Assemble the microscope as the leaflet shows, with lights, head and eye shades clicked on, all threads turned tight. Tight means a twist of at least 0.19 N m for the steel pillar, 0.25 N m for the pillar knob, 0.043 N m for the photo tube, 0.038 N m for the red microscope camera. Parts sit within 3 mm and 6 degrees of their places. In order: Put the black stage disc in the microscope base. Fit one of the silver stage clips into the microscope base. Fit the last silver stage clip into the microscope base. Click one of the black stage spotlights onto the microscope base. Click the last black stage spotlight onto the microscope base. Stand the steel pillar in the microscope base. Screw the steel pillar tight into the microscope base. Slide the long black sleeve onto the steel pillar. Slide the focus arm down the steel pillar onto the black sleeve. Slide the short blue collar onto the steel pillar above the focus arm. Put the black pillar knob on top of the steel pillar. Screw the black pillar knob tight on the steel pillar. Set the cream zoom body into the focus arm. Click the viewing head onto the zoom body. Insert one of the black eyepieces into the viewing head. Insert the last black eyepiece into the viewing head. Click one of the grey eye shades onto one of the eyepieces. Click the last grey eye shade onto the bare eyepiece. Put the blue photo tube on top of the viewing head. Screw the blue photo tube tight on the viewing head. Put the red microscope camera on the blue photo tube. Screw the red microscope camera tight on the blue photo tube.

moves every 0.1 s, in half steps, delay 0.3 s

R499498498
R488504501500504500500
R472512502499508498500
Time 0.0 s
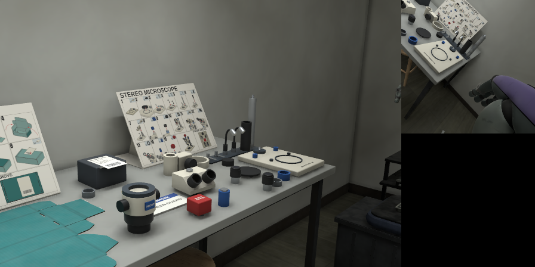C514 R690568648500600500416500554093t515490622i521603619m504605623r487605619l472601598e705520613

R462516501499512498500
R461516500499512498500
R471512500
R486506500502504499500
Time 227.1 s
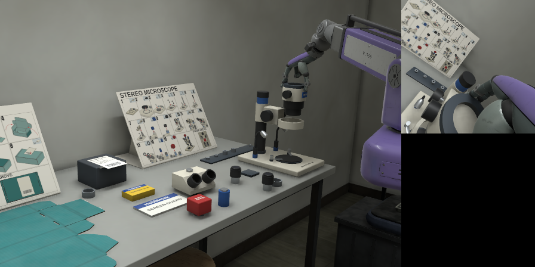C514 R584560658499600500435499576080t515500622i524596621m506593623r492529564l483531556e610512615

hold
R501496497
hold
hold
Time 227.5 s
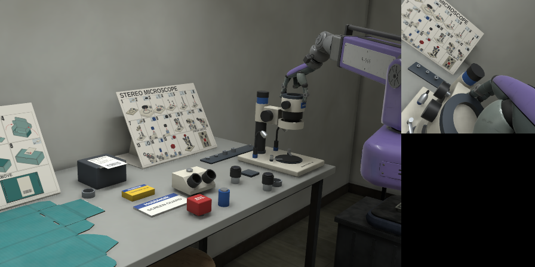C514 R583568658499600500435499576080t515500622i524596621m506593623r492529564l483531556e609520615

hold
hold
hold
R499494496i498491502m501485499
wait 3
R499502498
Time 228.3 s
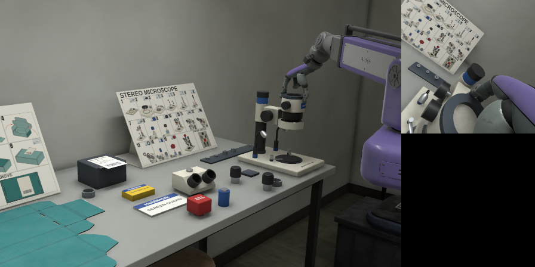C514 R583568658499600500435499576080t515500622i524596621m506593623r492529564l483531556e609521614

R497512499
R497516499
R499512498
R501512497
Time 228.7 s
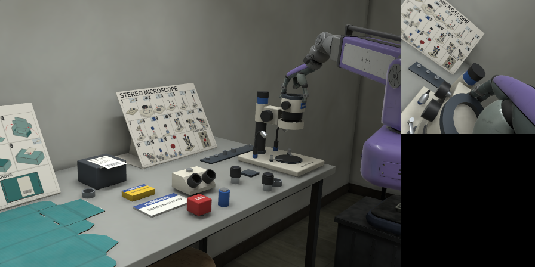C514 R583569658499600500435499576080t515500622i524596621m506594623r492529564l483531556e609521614

R501516497
R502518499
R500516500
R500508500502500499500
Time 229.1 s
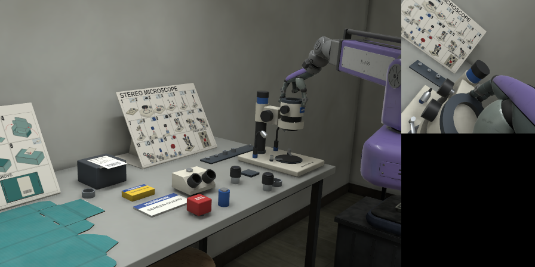C514 R583573658499600500435499576080t515500622i524596621m506594623r492529564l483531556e609524614

hold
R501494497
hold
hold
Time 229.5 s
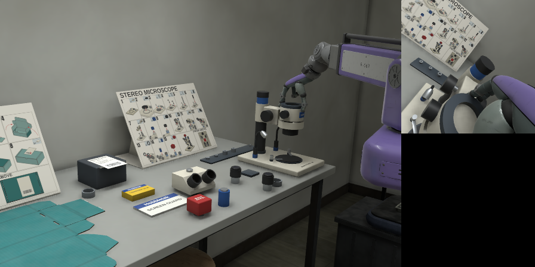C514 R583577658500600500435499576080t515500622i524596621m506594623r492529564l483531556e609528614

hold
hold
R503494501
R505494504
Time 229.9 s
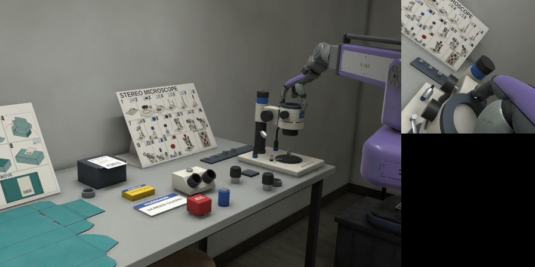C514 R583577658500600501435499576080t515500622i524596621m506594623r492529564l483531556e609528614

R506494505
R506494505
hold
hold
hold
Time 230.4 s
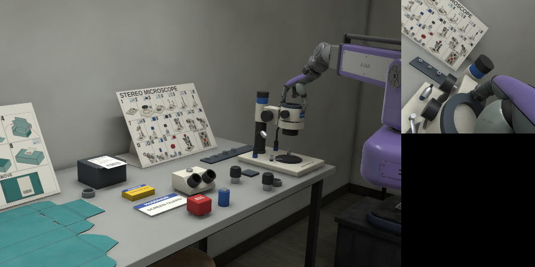C514 R583577659500600501435499576080t515500622i524596621m507593623r492529564l483531556e609528615

R505494504
R507494507
hold
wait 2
R508494504
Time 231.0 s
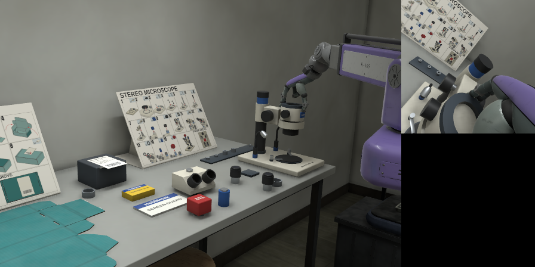C514 R584577659500600501435499576080t516500622i525596621m507593623r492529564l483531556e610528616

R509494506
hold
Rt498531497i496491501
hold
hold
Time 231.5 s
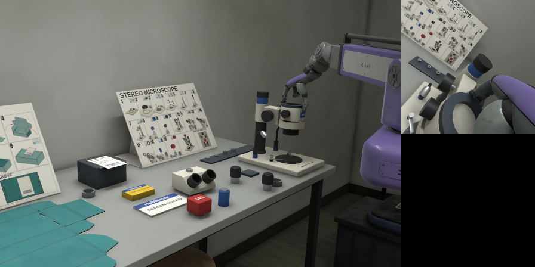C514 R584577660500600501434499575080t517500623i526597621m507593623r492529564l483531556e610528616

R506496505
R509498506
R506498505500500500500t495530497
hold
R505498504
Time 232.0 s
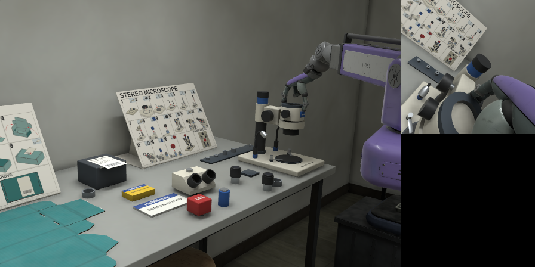C514 R585577660500600501435499576079t518501623i523597621m507593623r492529564l483531556e610527616

Rt493530497i500492501
hold
R503498501
R497498495
R493498490t492530497i501492502
R490498490
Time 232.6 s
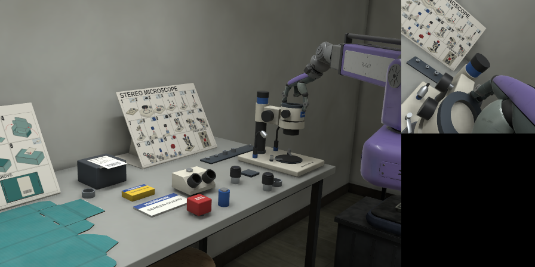C514 R585577660499600501435498576078t518501623i523596621m508593623r492529564l483531556e611528616

R493498490
R495496493t499529497
Rt503529497m499484499
hold
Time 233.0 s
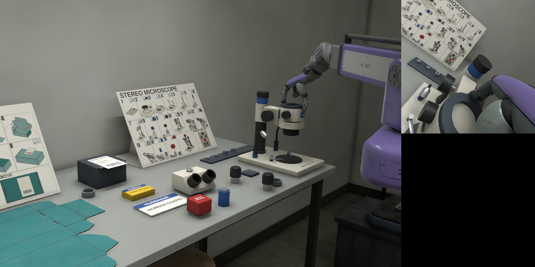C514 R584577659499600502435498576078t511501622i524596621m507593623r492529564l483531556e610528615

Rt505529498
hold
R501498497500502500500t506529498
R501498497501504502500
R502498496501506502500
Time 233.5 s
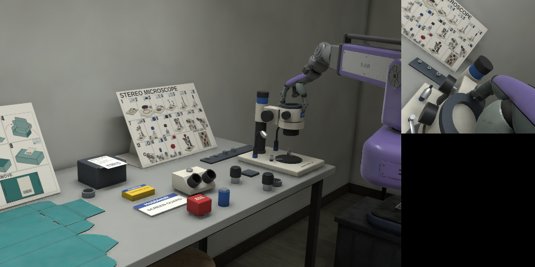C514 R583577659499600502435498576078t511502622i524596621m507594623r492529564l483531556e609528614

R502498499501508502500
R502498499501508502500t506529497i499493501m498484499
R501498497501506502500
R501498497501506502500
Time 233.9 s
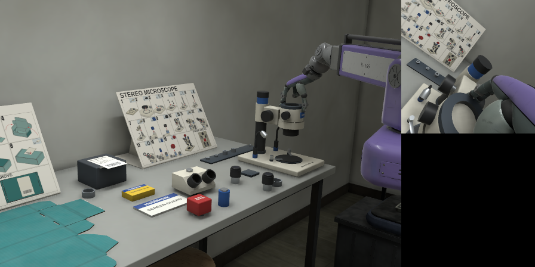C514 R583577658498600503437497577078t512502623i524596621m507594623r492529564l483531556e610528613

R501498497501506502500
R499498498501506502500
R499498498501506502500
hold
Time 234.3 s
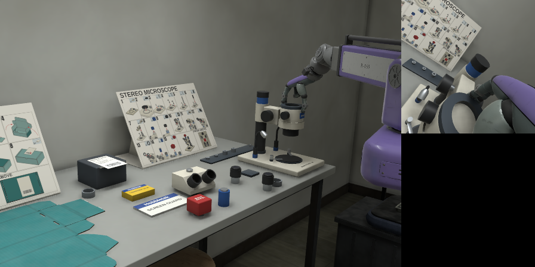C514 R584577658497600504440495580078t514501622i523596621m506593623r492529564l483531556e610529612

hold
R500494500500500500500
Rt506529498
hold
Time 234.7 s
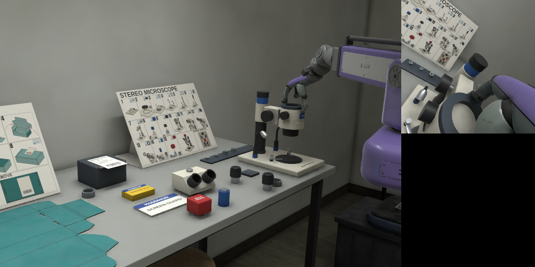C514 R584577658496600505443494582078t514501622i523596621m506593623r492529564l483531556e610529610

R499496498
R499500498t503525499i500494502m500488500r500500499
R499502498t501511500i500498500m500495500
R499502498497502499500t499500500i500501500m500501500r499500500l499500500
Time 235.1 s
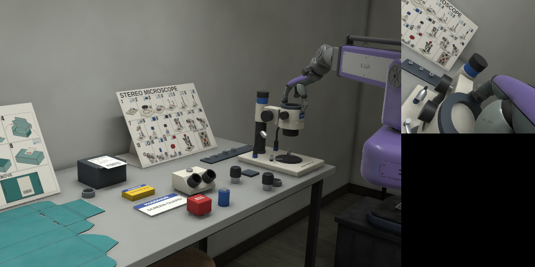C514 R584577658496600505442494581078t516501623i523596621m506593623r492529564l483531556e610529611

Rt500499500r499500500l499500500
Rr500500499l501500500
R499500498t501500500i500501500m500501500r501500500l501500500
Rt501499500i500502499m500502500
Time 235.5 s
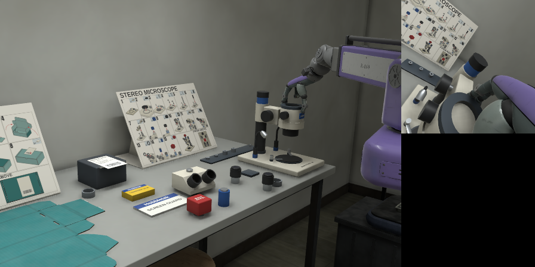C514 R584577658496600504443494582081t515500622i523598621m506594623r492529564l482531556e610529611

Rt501494500i500505498m500507500r500500503l500500502
Rt500492500i501505498m501508500l500500509
Rt500495500m501505500r499501509l500500506
Ri501500500l500501509
Rt500501500i500499501r499501504
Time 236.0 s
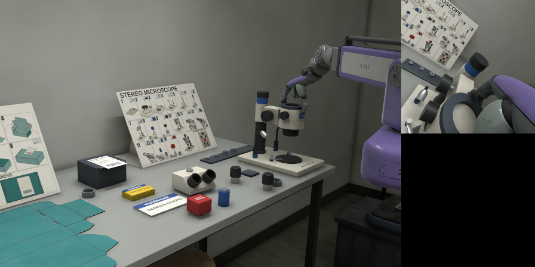C514 R584578658496600504443495582090t515495622i523602620m506600623r492529566l482530557e609529611

Ri500498501r500501503l500501505
Rr500501503
Rr500501503l500501502
Rl500501502
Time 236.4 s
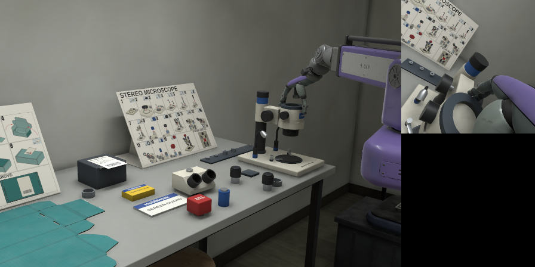C514 R584578658496600504443495582093t515492622i524603619m507603623r491530574l482531567e609529611

R500500500l500501502
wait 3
R502484499
R502468499500502500500
R497462495500512500500
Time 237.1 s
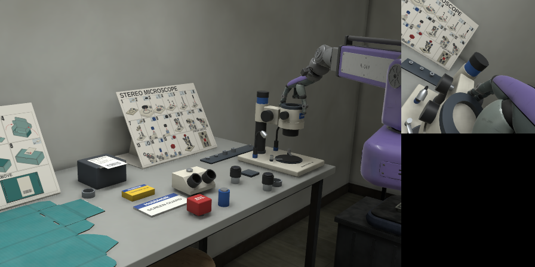C514 R584578658496600504443495582093t515493622i524602620m507603623r492531578l482532570e609529611

R489468491500524500500
R487474487500528500500
R487478487500528500500
R490482490499522498500
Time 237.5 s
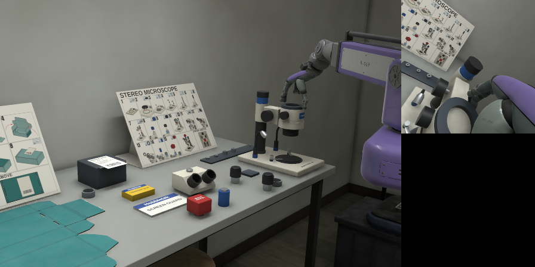C514 R583572658496600504447495585093t515493622i524602620m507603623r492531578l482532570e609526610

R493486493499516498500
R497492495500508500500
hold
hold
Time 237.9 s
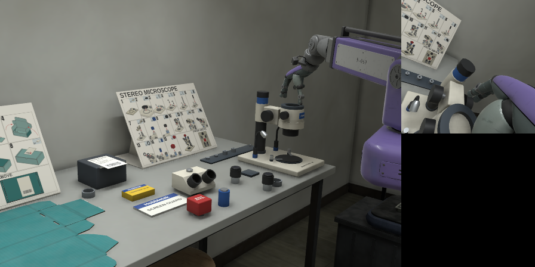C514 R581568656497600504463495593093t515493622i524602620m507603623r492531578l482532570e603522605

R500500500
hold
Rt500499500i500502500
Rt500492499i499510496m499505498r499502506l500501502
Rt499481494i498518490m499516492r497521527l497509517
Rt499476487i498523484m498523486r495560536l490539532
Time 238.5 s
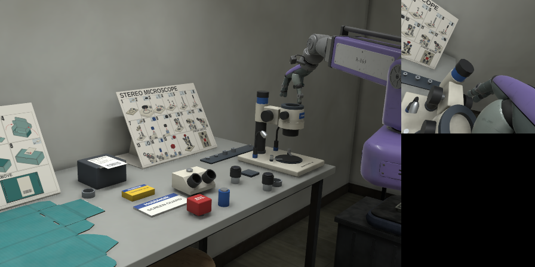C514 R581568655497600504465495594093t515493622i524602620m507603623r492531578l482532570e602521604

Rt499480485i498518485m498519485r496583519l486573518
Rt500488488i499510489r500572496l488575492
Ri500504494m499507493l494549478
Rt501498497r501516491l501519484
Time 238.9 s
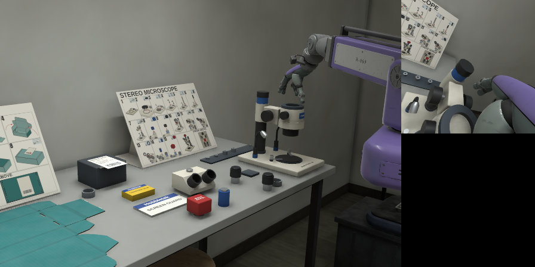C514 R581568655497600504465495594093t515473615i522624608m505622612r487571614l476556598e602521604

Ri500501499m500503498r500509494l502507492
Rl501504495 B500503500
Rl500503496 B500512500
B501525500
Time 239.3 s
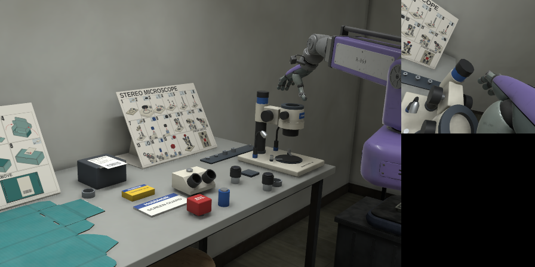C514 R581568655497600504465495594093t515463605i522630599m504631603r488628603l468620581e602521604

B502537500
B502548500
R499498498 B502556500
B503563500
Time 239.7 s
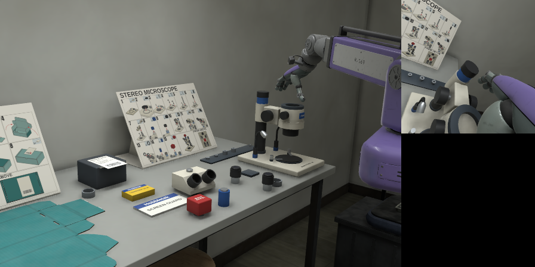C514 R577568650497600504465495594093t515463605i521631599m504632603r488632600l468624577e599521600

B503566500
B503567500
B502563500
B502557500
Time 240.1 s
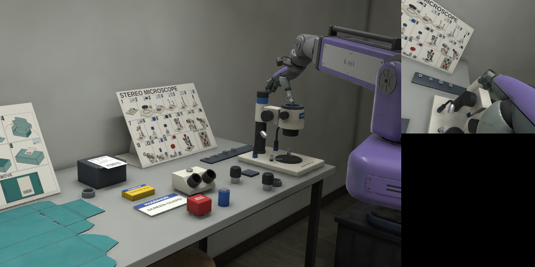C514 R563568630497600504465495594093t515463605i521631599m504632603r488632600l468624577e586521582

B502548500
B502539500
B501526500
B500513500
